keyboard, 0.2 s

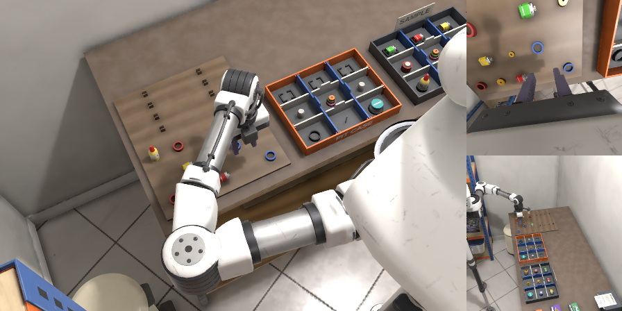R -28 1007 604, 1 100 0, 90 -1 44, 36. Base. Camera 1085, -5 87 50, 100 5 0

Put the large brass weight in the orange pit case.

> a38 f1 s27
